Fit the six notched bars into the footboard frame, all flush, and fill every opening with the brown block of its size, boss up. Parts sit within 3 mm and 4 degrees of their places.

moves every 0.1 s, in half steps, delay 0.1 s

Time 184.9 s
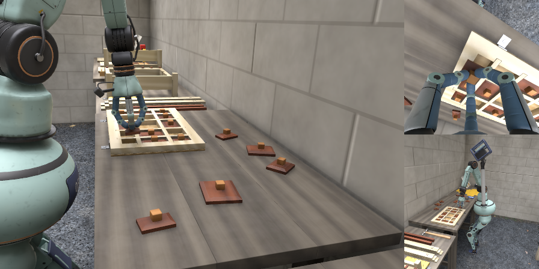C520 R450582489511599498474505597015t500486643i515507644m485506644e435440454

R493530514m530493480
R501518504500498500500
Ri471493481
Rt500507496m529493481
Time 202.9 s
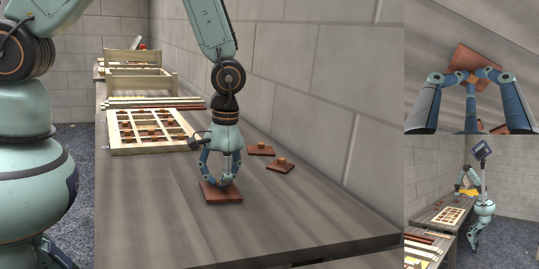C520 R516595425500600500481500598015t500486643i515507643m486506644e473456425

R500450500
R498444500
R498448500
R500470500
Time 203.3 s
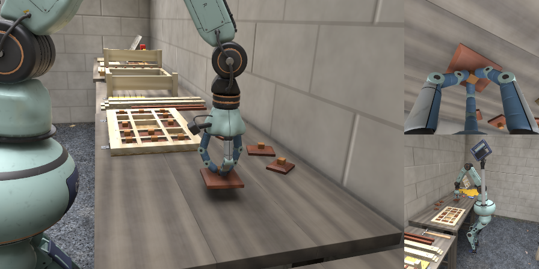C520 R516585426500600500481500598015t500486643i515507643m485506644e467450425

hold
hold
Ri475490484m526490483
R497500505
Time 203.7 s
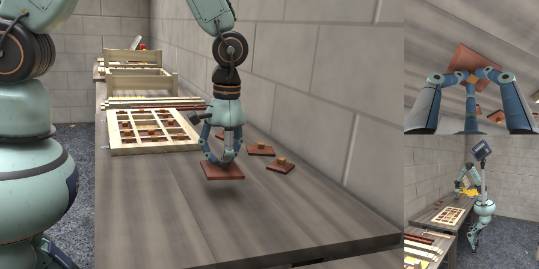C520 R516581426500600500481500598015t500486643i515507643m485506644e464448425

R487500525
R474498552
R460498575502498500500
R454500588
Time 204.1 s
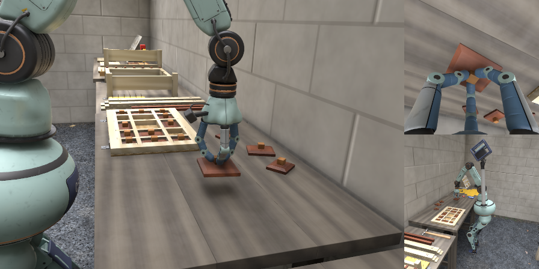C520 R513581431500600500481500598015t500487643i515507643m486506644e463447427

R451500591504496499500
R451500593t500513493i474491484
R449500594504498499500
R449500594504496499500
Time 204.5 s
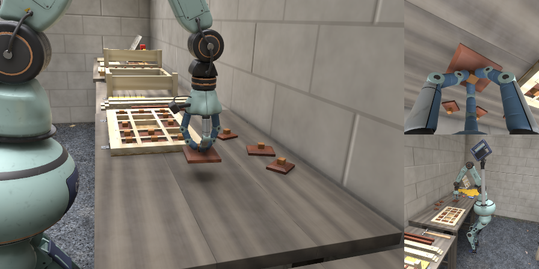C520 R503581450501600502479499598015t500487643i515507643m486506644e457445435

R451500591504496499500
R451500593504498499500
R451500593504498499500i474491484m527491483
R451500593504496499500
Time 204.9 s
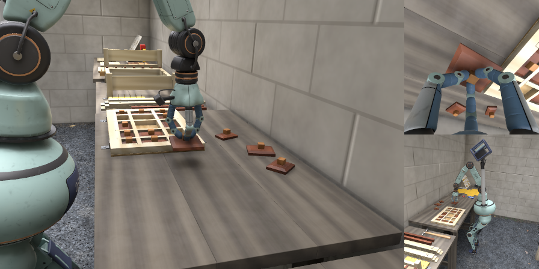C520 R491581471502600503477497597015t500487643i515507643m485506644e452444443

R451500593504496499500
R451500591504498501500
R451500593504498501500
R451500593504496499500
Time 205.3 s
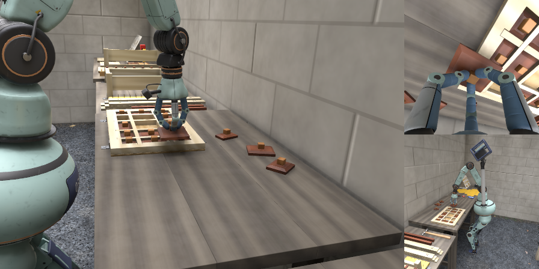C520 R482581488503600505475496597015t500487643i515507644m486507644e448445451

R451500593504496499500
R451500593504498499500t500512494i473491483m527490482
R451500593504498499500
R451500591504496499500
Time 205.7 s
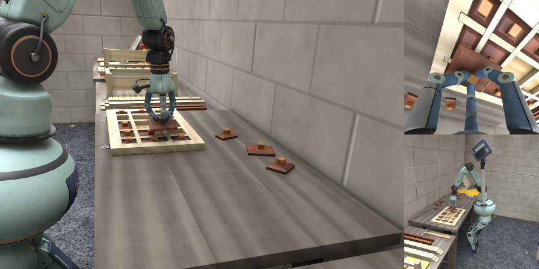C520 R469581511504600507473494596015t500487643i515507644m486507644e444448461

R453500591504496499500
R454500588504498499500
R461506573504498499500
R468514557504498499500
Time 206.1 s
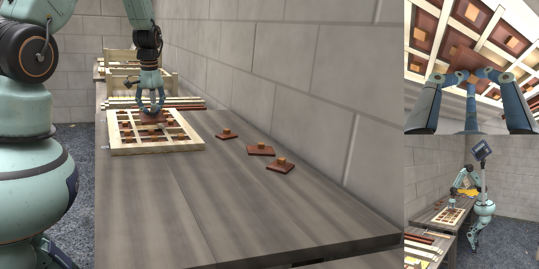C520 R458581531504599509471493595015t500487643i515507644m486507644e440452471

R480522534
R493524516t500511494i472491483m528491482
R499516504
hold
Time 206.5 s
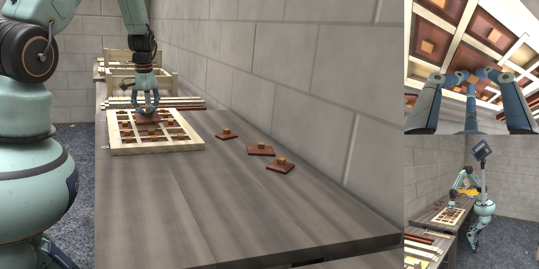C520 R453585539505599510470492595015t500487643i515507644m486507644e438456478

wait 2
R500500500
hold
Ri471491481m528491481
hold
R500502500m529491481
R500508500500498500500t500510495
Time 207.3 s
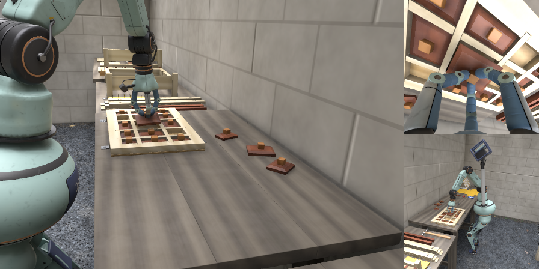C520 R453586539505599511470491595015t500487643i515508644m486507644e439457478

R500516500500498502500
R497514494
R496508491
R497506494496500503500
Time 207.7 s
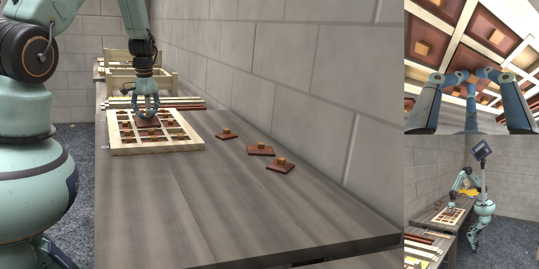C520 R453589539504599511469491595015t500487643i515508644m486507644e439458479

R500510500491500506500
R503516506489500506500
R503520506489500506500
R503518504m529491480
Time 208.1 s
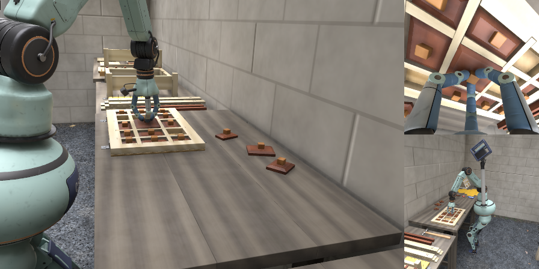C520 R453591538501600506469495595015t500487643i515508644m486507644e440460481

R502514502498500502500
R500508502t500509495
hold
hold
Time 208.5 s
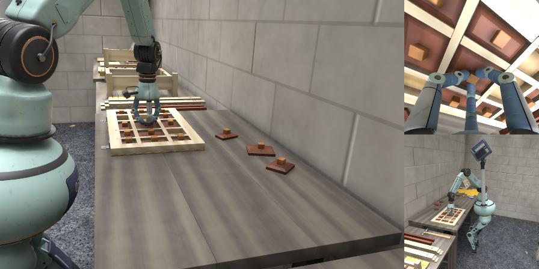C520 R453594539498600503469497595015t500487643i515508644m486507644e441464484

Ri470491480m530491480
hold
hold
Rt500505498i484494492m516494492
Rt500499500i499500500m501500500
Rt500498500i501501500m499501500
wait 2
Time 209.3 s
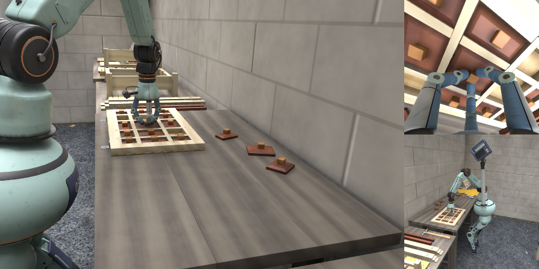C520 R453594539498600503469497595019t500485644i517508644m483508645e441464484

hold
R500494500t500498500i502502500m498502500
R500480500
R504466497
R509458492498502500500t500497501
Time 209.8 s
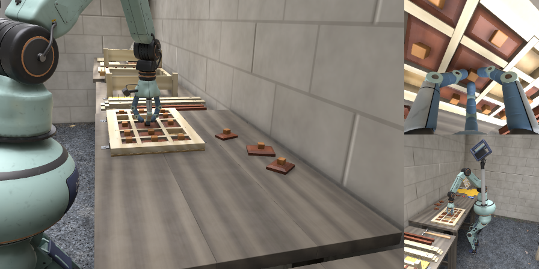C520 R453591539498600503469497595023t500483643i519510644m482509644e441462483

R529464480498508500500t500495502i501501501m498502501
R558480462500514500500t500494503i502502502m497502502
R579494448500518500500t500495502i502502502m497502502
R586498440498520500500m498502501
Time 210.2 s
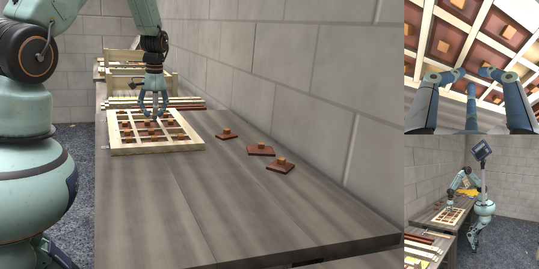C520 R462585533499600503476497597030t500478646i521511646m480511646e443458477

R586500440498522500500t500498500
R586500440500522500500i501501500
R586500440500522498500
R588500440498522498500
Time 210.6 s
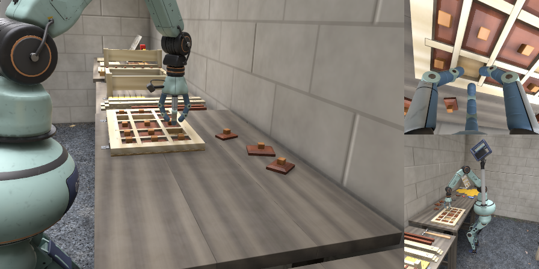C520 R481585520498600503492497600034t500475646i522513646m478513646e452457470

R588500440498522498500
R586500440498520500500
R588500440498520500500
R588500440498522498500
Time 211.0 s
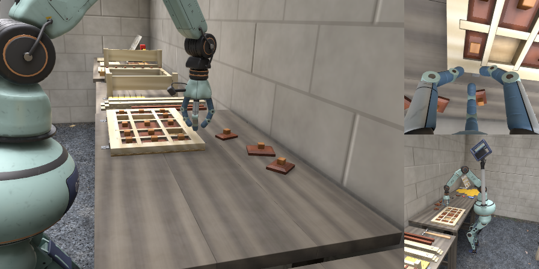C520 R498585509498600502507498600035t500475646i522513646m478513646e460459463

R586500440500522498500
R586500440500522498500
R588500440498522498500
R586500440498520498500
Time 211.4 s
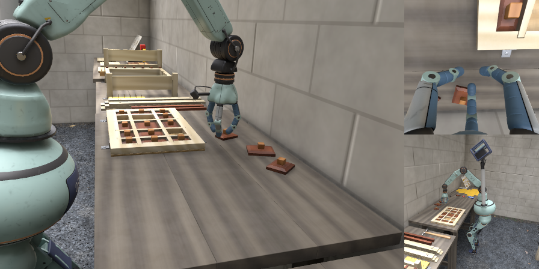C520 R520585495499600502525499597035t500475646i522513646m478513646e468462457

R586500440498520498500
R588500440498522498500
R588500440500522498500
R586500440500522498500
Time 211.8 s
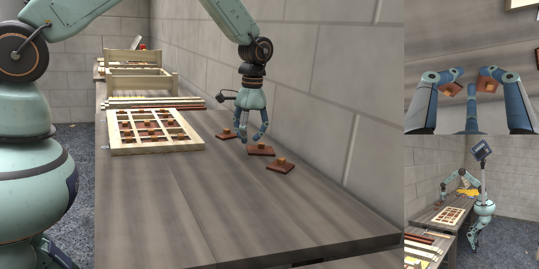C520 R537585484499600501538500592035t500475646i522513646m478513646e477468452

R583500443498520500500
R574500451498518500500
R559502460500514498500
R541504472500510498500
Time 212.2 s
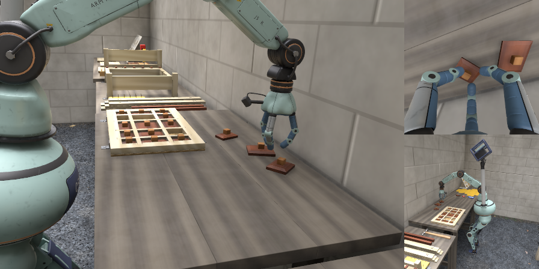C520 R557585471499600500553500585035t500475646i522513646m478513646e485477446

R525504483500506498500
R511502494
hold
hold
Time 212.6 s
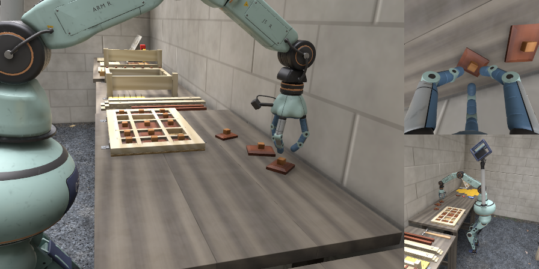C520 R561585468500600500556500583035t500475646i522513646m478513646e488481444

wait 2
R496520501
R494540503
R496542503
R498534502t500503500i497498500m502499500
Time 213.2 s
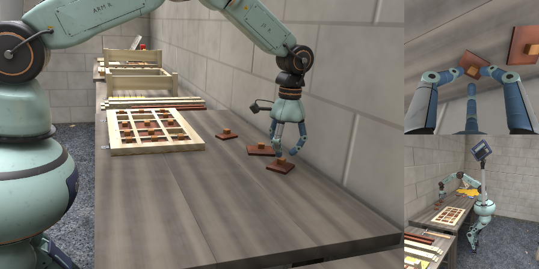C520 R561590468500600500556500583035t500475646i522513646m478513646e489483445

R500524500t500505499i494496498m506496498
R500514500t500502500i498499500m502499500
R500506500t500506498i492495497m508495497
R500502500500502500500t500499501i501500501m499500501
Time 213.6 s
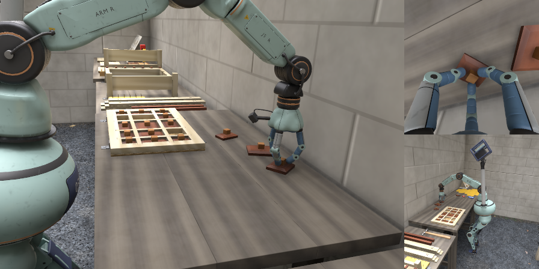C520 R561595468500600500556500583026t500479646i518511645m482511646e490486445

Ri502501501m498501501
Rt500502501
hold
Rt500505500
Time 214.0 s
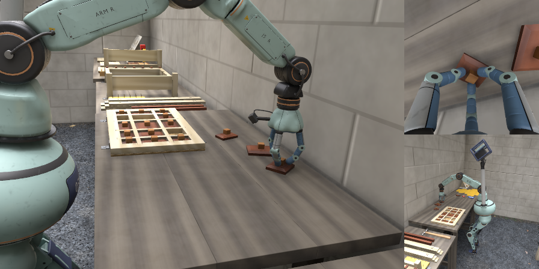C520 R561595468500600500556500583027t500479647i519510646m481510646e491486445

Rt500502499i496498499m504498499
Rt500509496i486492494m514492494
Rt500517490i476487486m524487486
Rt500521488i473485481m528485481
